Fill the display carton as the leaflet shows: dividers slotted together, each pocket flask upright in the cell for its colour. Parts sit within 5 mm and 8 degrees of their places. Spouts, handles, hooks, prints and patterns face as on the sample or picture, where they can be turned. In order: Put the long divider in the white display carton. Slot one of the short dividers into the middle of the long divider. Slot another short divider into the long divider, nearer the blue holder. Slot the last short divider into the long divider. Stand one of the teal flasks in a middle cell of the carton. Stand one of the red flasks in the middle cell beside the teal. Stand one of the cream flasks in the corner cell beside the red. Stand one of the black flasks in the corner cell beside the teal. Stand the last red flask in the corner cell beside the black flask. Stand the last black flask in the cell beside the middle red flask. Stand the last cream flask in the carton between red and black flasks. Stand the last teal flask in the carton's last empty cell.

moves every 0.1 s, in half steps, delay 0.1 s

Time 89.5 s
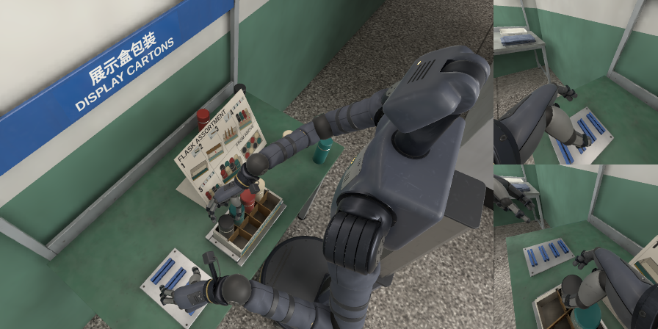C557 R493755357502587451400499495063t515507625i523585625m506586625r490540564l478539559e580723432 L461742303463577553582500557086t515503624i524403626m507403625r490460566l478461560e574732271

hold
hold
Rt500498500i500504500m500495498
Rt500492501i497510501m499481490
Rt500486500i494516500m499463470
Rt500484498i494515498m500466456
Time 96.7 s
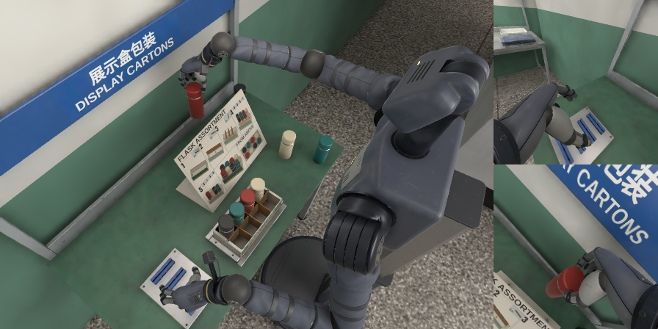C557 R463703456498600496405499532032t515515624i515579626m506545563r490543556l478542551e565678460 L461742303464577553582500557086t515503624i524403626m507403625r490460566l478461560e574732271

R526434419500478500500t502521496i502479496
R535452412500478500500t502520497i502481497
R541468407499478498500t502519497
R546484406499476498500t501518497i501482497e504514499
R548494406498476501500t501519497i501481497
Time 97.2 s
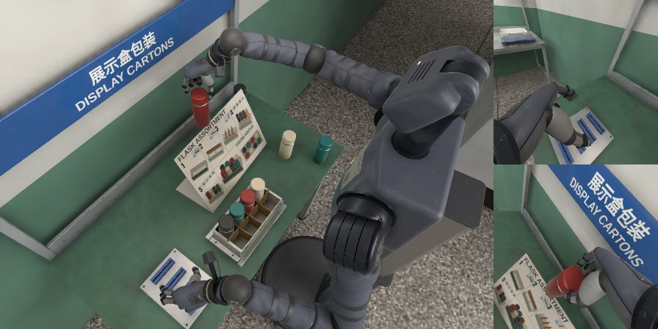C557 R472689433499600495401500512032t515514624i516579626m506545563r490543556l478542551e564673461 L461742303464577553582500557086t515503624i524403626m507403625r490460566l478461560e574732271

R551506407497478500500t501520496
R553514408499480498500
R553520408499480498500t501518497i502482497
R553524408500480500500e497528487
R552530411500480500500
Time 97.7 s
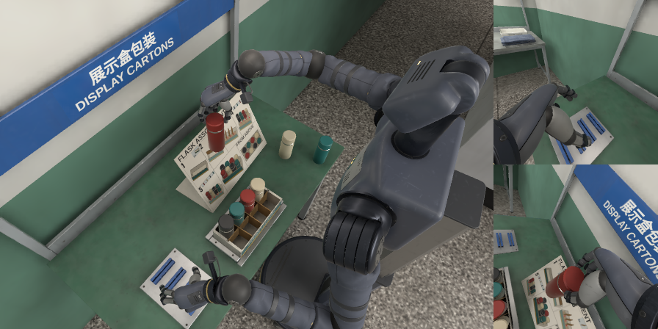C557 R486692408500600495400500492032t515515624i515579626m506545563r490543556l478542551e565678461 L461742303464577553582500557086t515503624i524403626m507403625r490460566l478461560e574732271

R552532411499482498500
R552534411499482498500
R552536414500482500500
R551538412500482500500e488534471
R549540413499482498500e486536465
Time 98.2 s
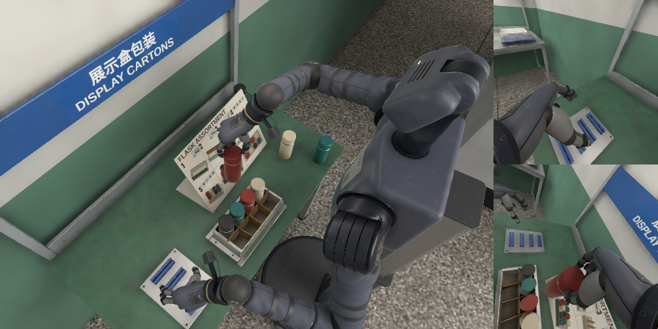C557 R500702384501600495403499476032t515515624i515579626m506545563r490543556l478542551e563686456 L461742303464577553582500557086t515503624i524403626m507403625r490460566l478461560e574732271

R546544413499482498500e486534463
R543550416500482500500e488534461
R536558419500482500500e489536460
R528566422500482500500e494538459
R517574431500482500500e499540460
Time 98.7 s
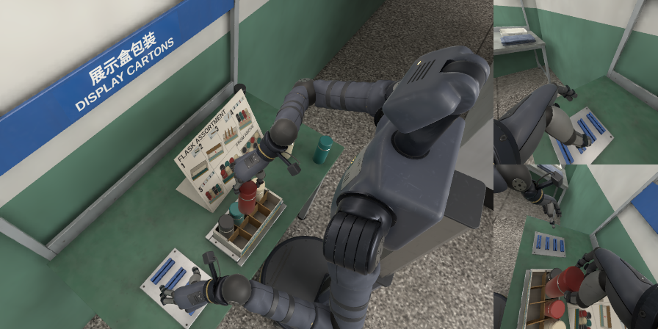C557 R511716361502600495409500460032t515515624i515579626m506545563r490543556l478542551e560695446 L462742303464577553582500557086t515503624i524403626m507403625r490460566l478461560e574732271

R505582438499484498500
R489586450499486498500
R479582463498488501500
R478564479498490501500
R483542491
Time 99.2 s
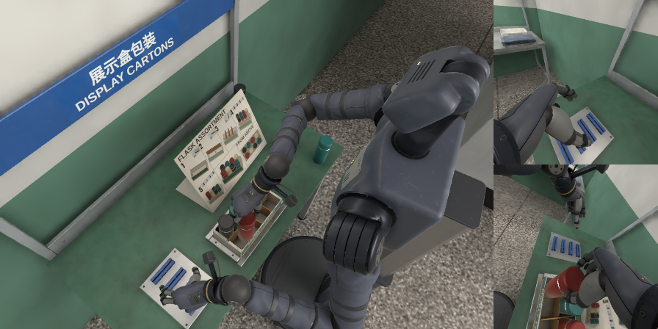C557 R510738347503600496415500447032t515515624i515579626m506545563r490543556l478542551e560705436 L461742303464577553582500557086t515503624i524403626m507403625r490460566l478461560e574732271

R490522497e507512492
R497512500
hold
hold
hold
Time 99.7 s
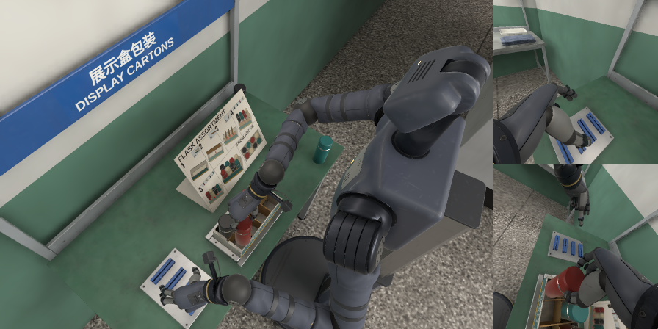C557 R508743346503600495416500446032t515515624i515579626m506545563r490543556l478542551e561707434 L461742303463577553582500557086t515503624i524403626m507403625r490460566l478461560e574732271

hold
R497510502501500502500
R494522502
R497534502498500501500
R500540500
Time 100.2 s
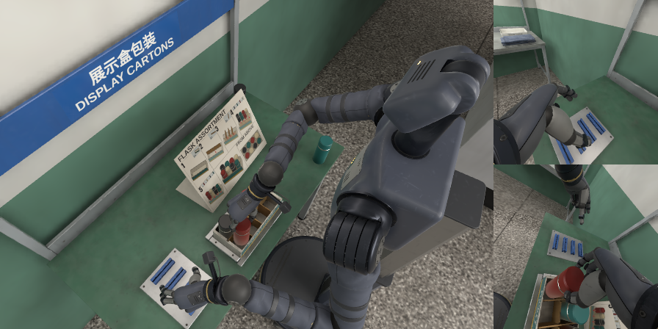C557 R507746347502600496416500446032t515515624i515579626m506545563r490543556l478542551e562708434 L461742303464577553582500557086t515503624i524403626m507403625r490460566l478461560e574732271

R501552502
R500558500
R501556502e519524492
R502548499
R500536500t500518497i502481496
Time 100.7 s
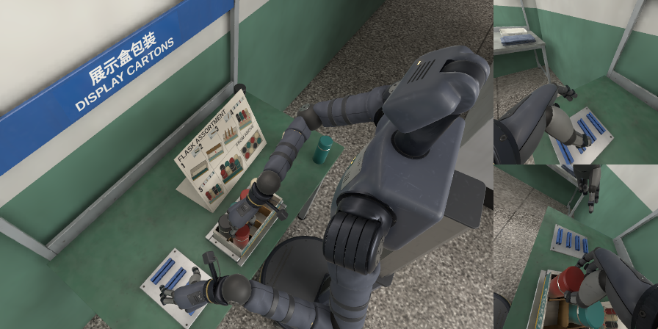C557 R507760347502600495416499446032t515515624i515579626m506545563r490543556l478542551e566713433 L461742303464577553582500557086t515503624i524403626m507403625r490460566l478461560e574732271

R500520500
R500508500
Rt501521496i503479496
R501500502501500502500t501522496i502478496
Rt501523496i502477496
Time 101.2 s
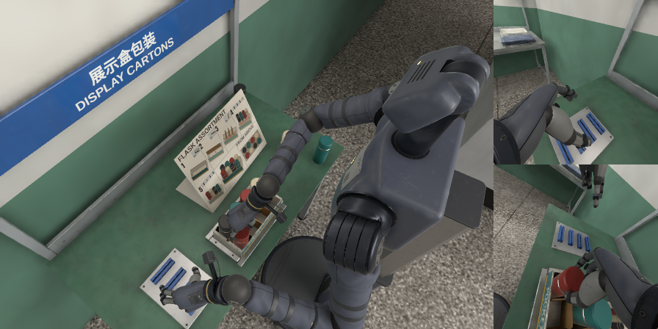C557 R507765347502600495416499446032t514515624i516579625m506545563r490543556l478542551e567715432 L461742303463577553582500557086t515503624i524403626m507403625r490460566l478461560e574732271

Rt502523496i502477495
Rt501518497i502482497
R500500500t501506500i501494500
R500498500t500499500i500501500
Rt500498500i500502500
Rt500497500i500503500
Rt500496500i500503500
R500496500t501495500i500505500m500499505r500498503l500499501
R500482500i500503500m500498507l500498505
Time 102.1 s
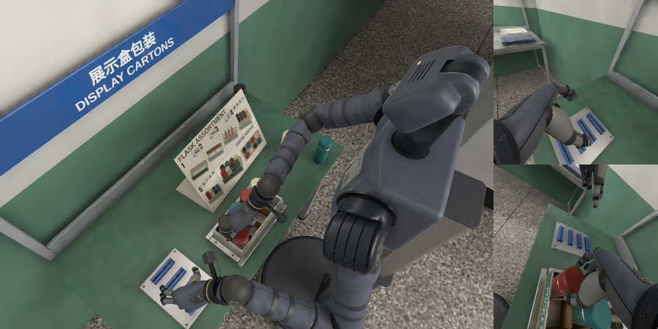C557 R507764347501600495416499446039t514510624i515583626m506545563r490543556l478541551e567715432 L461742303464577553582500557086t515503624i524403626m507403625r490460566l478461560e574732271

R501466502t501497500i500503500m500498507r500498507l500499504
R502452506497504500500t501497500i500503500m500500506r500500504l500499503
R504448518497508500500t500498500m500501504r500500503l501500502
R511456547497514500500m500501503r500500502e518494536
R518466578497520500500r500500502l500500502e542496556
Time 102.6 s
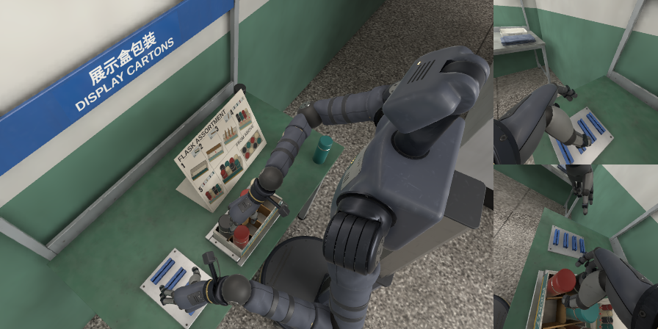C557 R508754350501600494413498450045t515505624i515588626m506543573r490541563l478540556e566712435 L461742302464577553582500557086t515503624i524403626m507403625r490460566l478461560e574732271

R524480598497522500500r500500502l500500502e560494570
R527488606496522501500r500500502e571490574
R527494609496522501500l501500501e577488572
R527496609496522501500r500499501l501500501
R524496608497524500500
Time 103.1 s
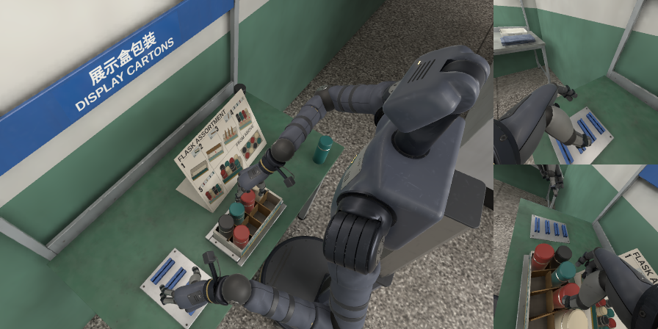C557 R514749377499599490405496469046t515505624i515588626m506543574r490541566l479540559e582710453 L462742303464577553583500557086t515503624i524403626m507403625r490460566l478461560e574732271

R524496608497524500500
R524498608496524501500
R525500610496524501500
R524498608496526501500
R524500608496526501500
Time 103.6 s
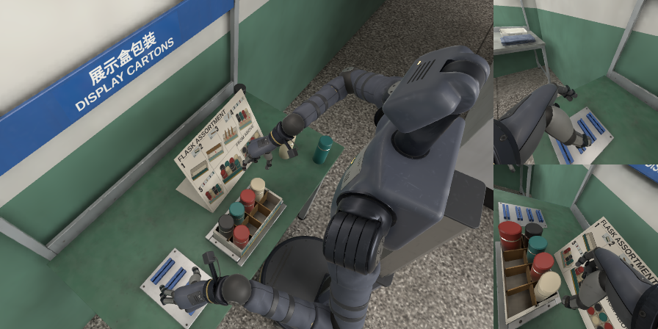C557 R521749406495599487401494491046t515505624i515588626m506543574r490540566l479540559e605702468 L462742303464577553582500557086t515503624i524403626m507403625r490460566l478461560e574732271

R522500610496528501500
R522500610496528501500
R521500608496528501500
R519500609496528501500
R518500610496530501500
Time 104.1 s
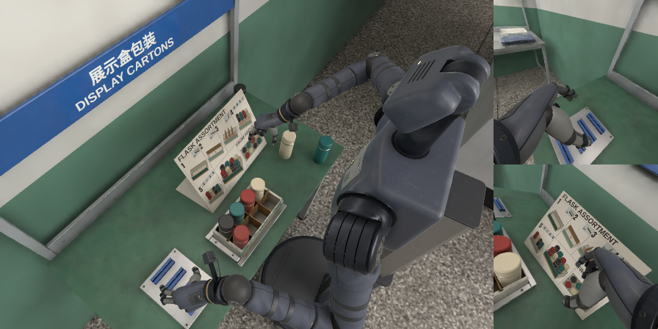C557 R526748436490598484402493518046t515505624i515588626m506543574r490540566l479540559e625690475 L462742303464577553582500557086t515503624i524403626m507403625r490460566l478461560e574732271

R516500612496530501500
R512500610494532499500
R509502609494532499500
R505502610494534502500
R498504611494534502500
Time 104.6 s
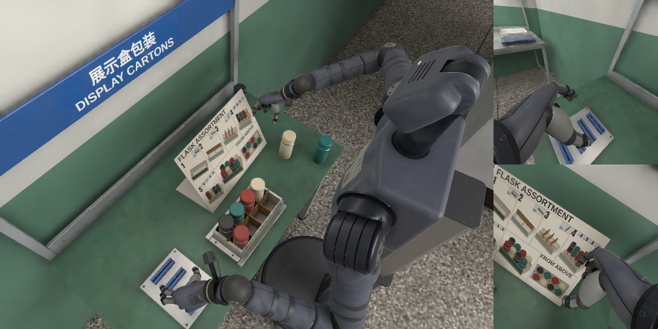C557 R530748466485597482411495546046t515505624i515588626m506543574r490540566l479540559e635682477 L462742303463577553582500557086t515503624i524403626m507403625r490460566l478461560e574732271

R485508608496536501500
R473512605496536501500
R460514602496536501500
R452516598496534501500
R446520593496532501500
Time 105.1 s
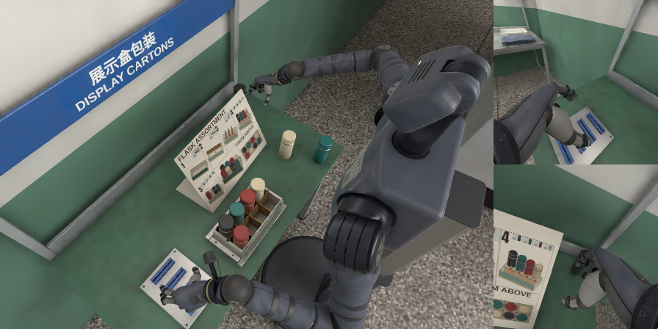C557 R523751494478596483431497572046t515505624i515588626m506544574r490540566l479540559e630684477 L462742303463577553582500557086t515503624i524403626m507403625r490460566l478461560e574732271

R443522590496530501500
R443522586497526502500
R444522577498522501500
R456518557500516500500
R470514536500510500500
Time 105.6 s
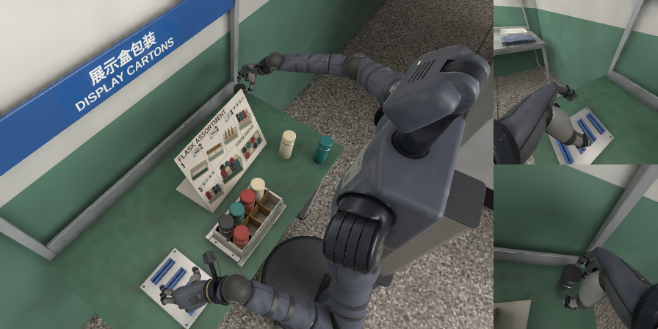C557 R508757517473595484450500587046t515505624i515588626m506544574r490540566l479540559e609692474 L461742303463577553582500557086t515503624i524403626m507403625r490460566l478461560e574732271

R485506517
hold
R500498500
hold
R498504501
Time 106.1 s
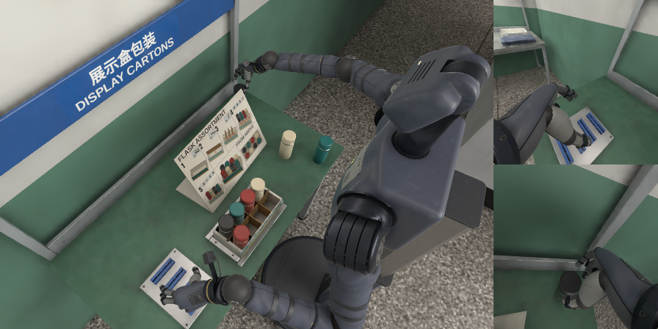C557 R506758521472595485453500588046t515505624i515588626m506544574r490540566l479540559e601693473 L462742303463577553582500557086t515503624i524403626m507403625r490460566l478461560e574732271

R497516500
R500528500t500504500i500497500
R502534499t500512500i500489500
R503530500i500489500
R500520500t500505500i500495500
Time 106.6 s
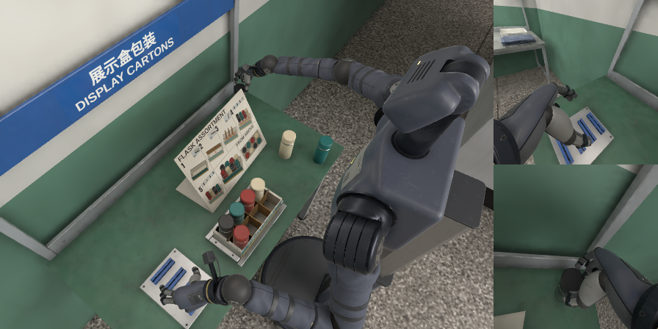C557 R506764521473595485453500588035t515512624i515582626m506544574r490540566l479540559e599695471 L461742303464577553582500557086t515503624i524403626m507403625r490460566l478461560e574732271

R500508500t501517497i501483497m500500498r500501498l500500498
Rt503534491i504467491m500500497r500500497
Rt504543486i505458486m500500497r500500497l500500497
Rt504539488i505462488m500500497r500500497
R500496500i502462488m500500497r500500497l501501498
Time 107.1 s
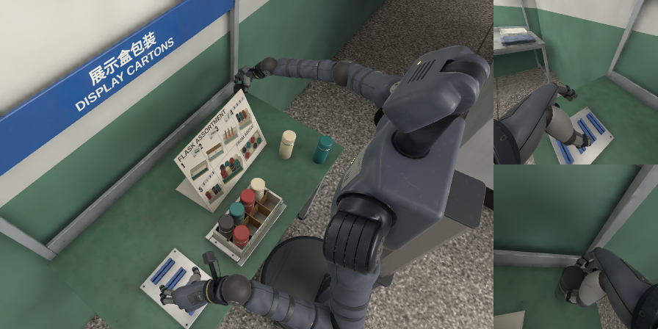C557 R506766521473595485453500588030t514516624i519579626m506544571r490540563l479540557e598696470 L461742303463577553582500557086t515503624i524403626m507403625r490460566l478461560e574732271

R502482499500498500500t505533491i498466490m500500497r500500497l501501498
R506466495500496500500t507529493i497469492m500500497r500500497l500501498
R523450477500486500500t506523495i501476495m500500497l500500498
R544442455500478500500t503517497i499482497m500500497r500501497l500500498
R563444441500472500500t501513498i499486498m500500497l500501498
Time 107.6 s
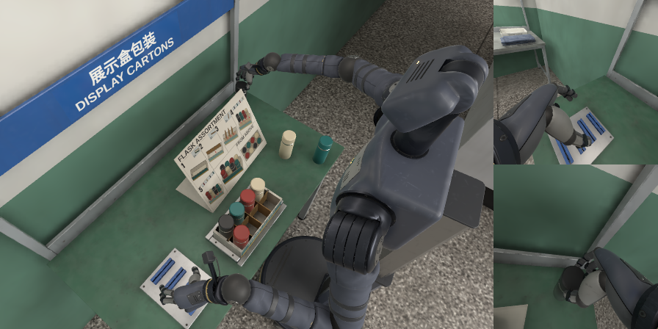C557 R509758518474595484447500585031t517516624i516579625m506544566r490540559l479541553e604693473 L461742303464577553582500557086t515503624i524403626m507403625r490460566l478461560e574732271

R571450432500470500500t500511499i500489499
R572458423498470501500t500511499m500501498r499501499l500501499
R567462420498468501500t500516498i502485498
R560466415497466500500t501521496i503480496r499501499
R555470408497466500500t501523496i503478496r500502499
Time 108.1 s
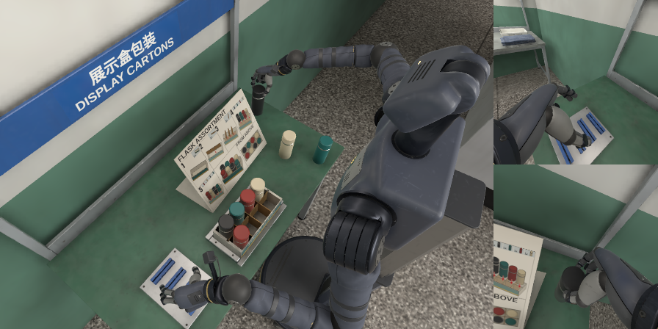C557 R527746498479595478426499567032t516515625i514579625m506545563r490542557l478542551e630682478 L462742303464577553582500557086t515503624i524403626m507403625r490460566l478461560e574732271

R548474402497466500500
R538478396500464500500t500523495
R526484393500466500500
R519490391497468500500
R512494389497468500500
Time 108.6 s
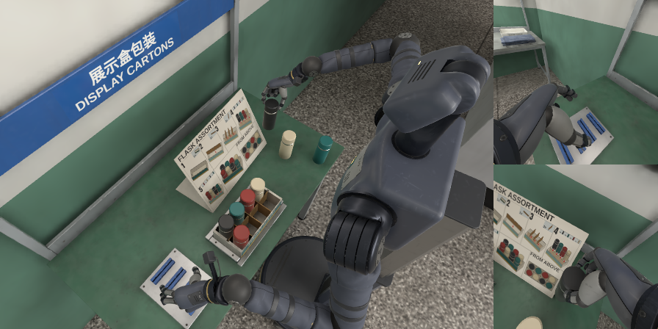C557 R538741471487595473409499541032t515515624i515579625m506545563r490543556l478542551e643672477 L462742303463577553582500557086t515503624i524403626m507403625r490460566l478461560e574732271

R508496390500470500500t501521496i502479496
R505498389500472500500
R505500389497474500500
R505502389497474500500t501520497i502480497
R506504391500474500500
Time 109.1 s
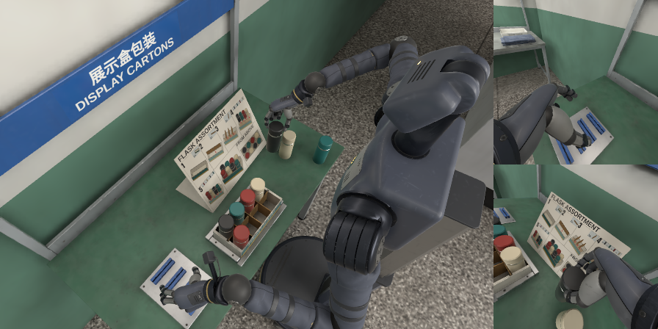C557 R540740441495595470401500516032t515515624i514579625m506545563r490543556l478542551e642675477 L462742303463577553582500557086t515503624i524403626m507403625r490460566l478461560e574732271

R508502390500476500500
R509502389500478500500
R508500390500478500500e455546495
R503500391497478500500
R493500391497478500500
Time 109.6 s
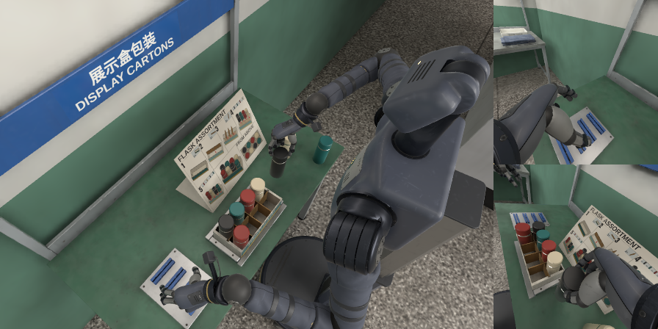C557 R542741412502595470400500494032t515515624i514579625m506545563r490543556l478542551e633686475 L462742303463577553582500557086t515503624i524403626m507403625r490460566l478461560e574732271

R486502391500478500500
R473502394500480500500
R461500398500482500500
R449498408500484500500
R444498419500486500500
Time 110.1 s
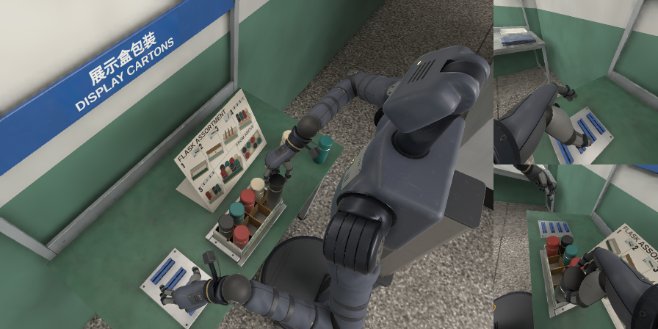C557 R536742383508595470403500476032t515515624i514579625m506545563r490543556l478542551e610704467 L462742303463577553582500557086t515503624i524403626m507403625r490460566l478461560e574732271

R454498442500490500500
R469500463500494500500
R485504484t500520497i503480497
R498506497
R501504502
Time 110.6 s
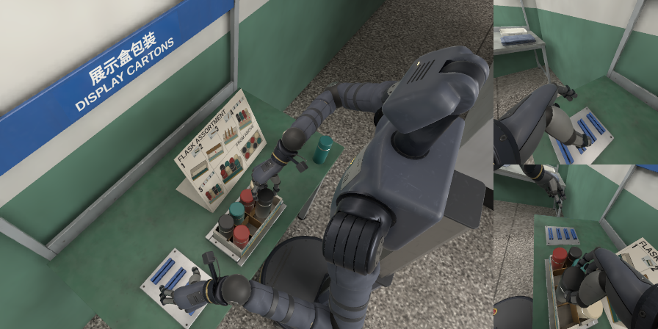C557 R527742372510595471405501469032t514515624i515579625m506545563r490543556l478542551e592710458 L461742303464577553582500557086t515503624i524403626m507403625r490460566l478461560e574732271

R501502502
hold
hold
R497510502t502521496
R495522507
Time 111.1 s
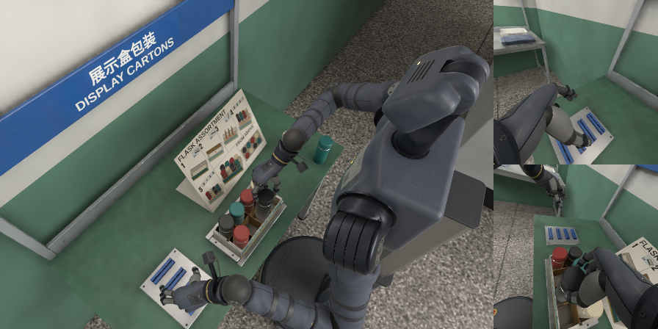C557 R527743372510595470405500469032t513515624i515579625m506545563r490543556l478542551e593710458 L461742303464577553582500557086t515503624i524403626m507403625r490460566l478461560e574732271

R495534507
R497540502
R499552498499500498500
R499560498
R500558500
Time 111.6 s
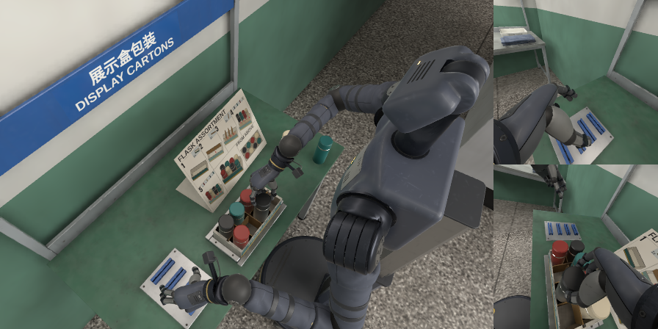C557 R526755372511595470405501469032t513515624i515579626m506545563r490543556l478542551e595713457 L461742303464577553582500557086t515503624i524403626m507403625r490460566l478461560e574732271

R503548500
R501534502
R500522500
Rt503521496i502479496
R500502500
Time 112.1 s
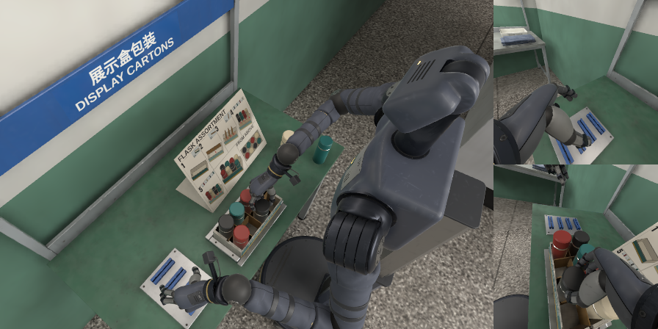C557 R526765372511595470405501469032t514515624i515579626m506545563r490543556l478542551e598716455 L462742303463577553582500557086t515503624i524403626m507403625r490460566l478461560e574732271

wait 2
R500500500t502517498i501484498
Rt500506500i500494500
Rt500499500i500501500
Rt500498500i500502500
R500500500t500497500i500503500
R500496500t500496500i500504500
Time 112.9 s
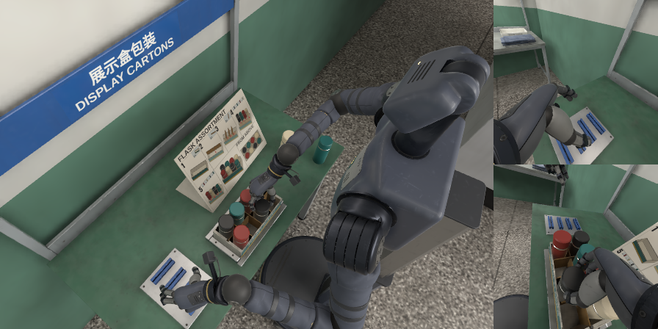C557 R526765373511595470405501469036t514513625i515581626m506545563r490543556l478542551e598716455 L462742303463577553582500557086t515503624i524403626m507403625r490460566l478461560e574732271

R502482499t500495500i500505500m500499505r500498503l501498502
R500464500m500498507r500499503l500499502
R501448504500502500500t501496500i500503500m500498507r500498506l500498505
R504442515500506500500i500502500m500500506r500499504l500499504
R512454544500514500500m500501504
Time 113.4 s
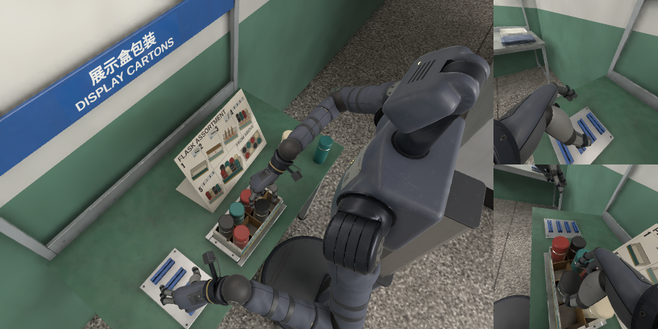C557 R526756373510595470404501471043t515507625i515587626m506542570r490541561l478540555e597714456 L461742303463577553582500557086t515503624i524403626m507403625r490460566l478461560e574732271

R520472574500520500500m500501503r500500502l500500502
R527490596500526500500r500500502
R531502605500528500500r500500502l501500502
R534508608500530500500r500500502
R535512607500532500500
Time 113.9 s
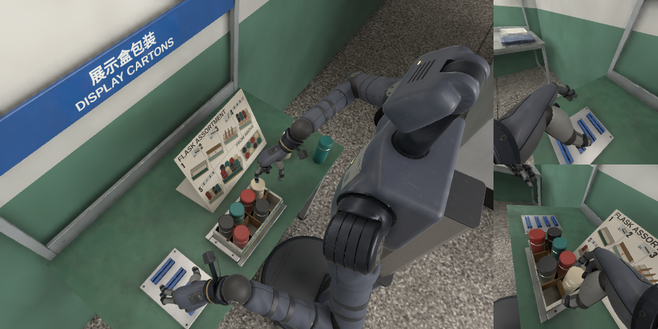C557 R532752396503595468400501492045t515505625i515588626m506543574r490541564l479539558e612706466 L462742303463577553582500557086t515503624i524403626m507403625r490460566l478461560e574732271

R537514606502532499500r500499501l500500501
R540514603503532500500r500499501
R542512602501532502500
R546512601500532500500
R549512601500530500500
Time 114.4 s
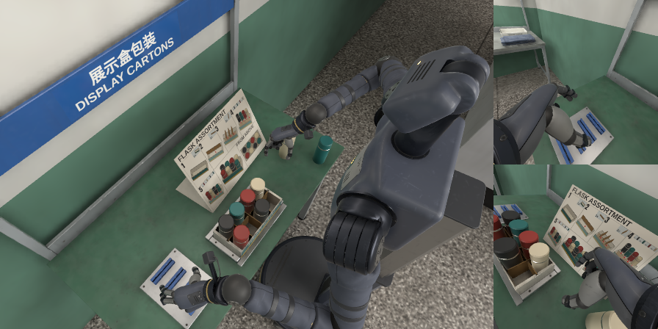C557 R542755424493595470402500522045t515505625i515588626m506543574r490540566l479539560e636692472 L462742303464577553582500557086t515503624i524403626m507403625r490460566l478461560e574732271

R550512600500528500500
R550510596500524500500
R548510587500520500500
R536508566500514500500
R523506543502508499500
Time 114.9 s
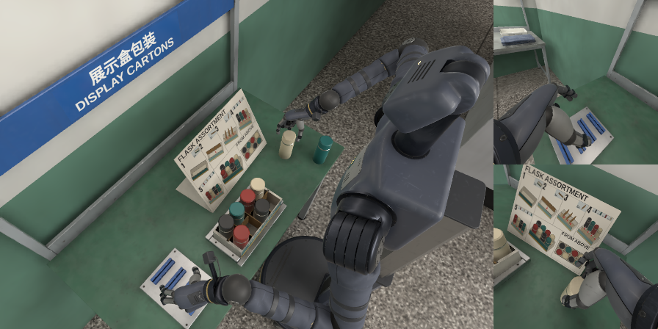C557 R555758450487595472410500544045t515505625i515588626m506543574r490540566l479539560e650674473 L462742303463577553582500557086t515503624i524403626m507403625r490460566l478461560e574732271

R512502521
hold
hold
R499500498
hold
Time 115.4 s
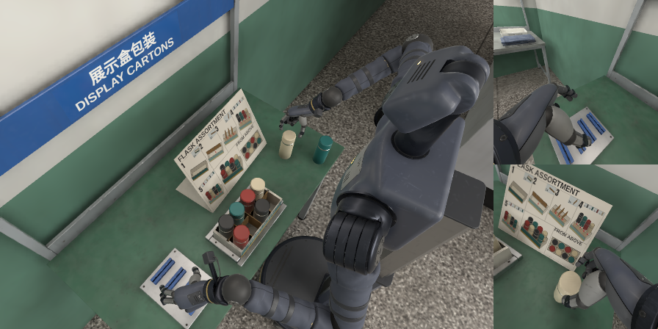C557 R557758453486595473411500545045t515505625i515588626m506543574r490540566l479539560e652670473 L461742303463577553582500557086t515503624i524403626m507403625r490460566l478461560e574732271

hold
R500514500
R500528500t500503500i500497500
R500536500t500511500i500489500
R500534500i500489500
R500520500500502500500t500502500i500497500
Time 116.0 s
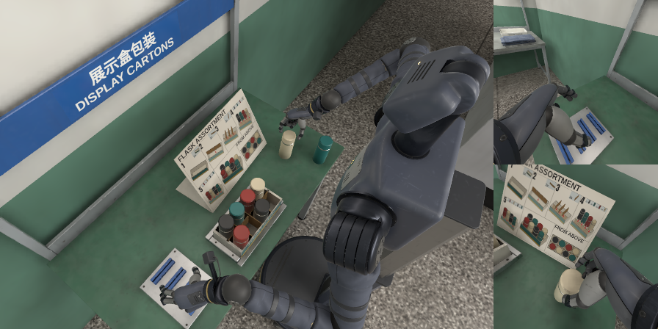C557 R557763454486595472411500545040t515509625i515584626m506543574r490540566l479539560e651674473 L462742303463577553582500557086t515503624i524403626m507403625r490460566l478461560e574732271

Rt501515498i502484498m500500498r500501498l500500498
Rt502533492i503468491m500500497r500500497
Rt503543486i505459485m500500497r500500497l501500497
R500500500t503539488i505462487m500500497r500500497
R500498500i506463488m500500497r500500497l501501498e506506495
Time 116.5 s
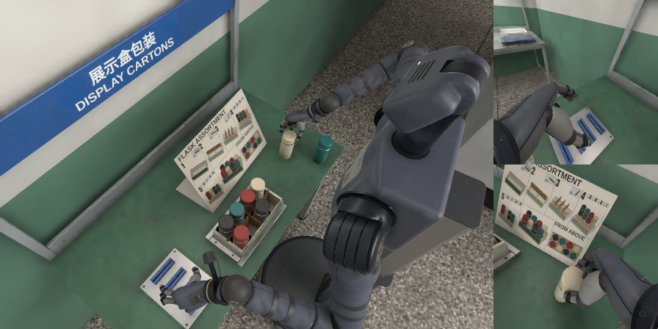C557 R557766454486595473411500546031t515515624i514578625m506544571r490540563l479539557e651676473 L462742303463577553582500557086t515503624i524403626m507403625r490460566l478461560e574732271

R499484498500498500500t502531492i502469491m500500497r500500497l501501498
R497466492t503525495i498474494m500500497r500500497l500500498
R486442478501494502500t504520497i499479496m500500497l500500498
R474428457500490500500t503516498i501485498m500500497r500501497l500500498
R463424440500486500500t502512499i501489499m500500497l500501498
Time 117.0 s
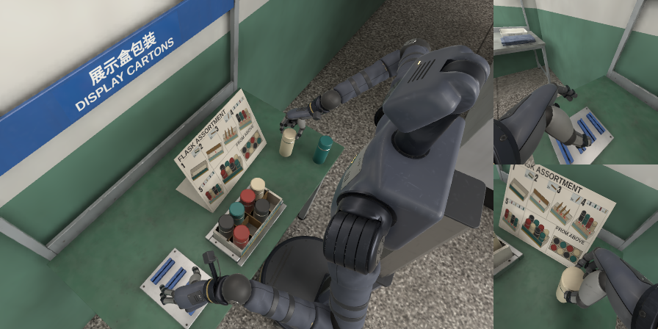C557 R556759452486595472410500544032t515514625i515578625m506544566r490540559l479540554e652673473 L462742303463577553582500557086t515503624i524403626m507403625r490460566l478461560e574732271

R457430429500486500500t500510499i501491499m500501498l500501498
R454434425498486501500t500512499i502489499r499501499
R452436423498484501500t500517498i502484498l500501499
R453440420500484500500t501522496i502480496r499502499
R452444419500484500500t501524495i502477495
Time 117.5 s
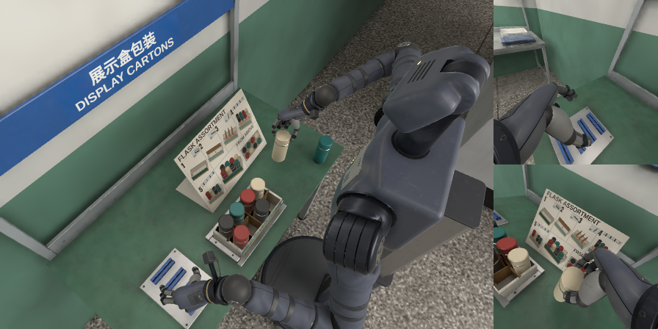C557 R545740433490595471405500532033t516514625i515579626m506545563r490541557l478541551e645680474 L462742303463577553582500557086t515503624i524403626m507403625r490460566l478461560e574732271

R452446416500482500500t502523496
R455450413500482500500t501521496i503479496m500501499
R457456409500482500500t501520496i503480496
R460460407500482500500t501519497i503481497
R462464403498482501500
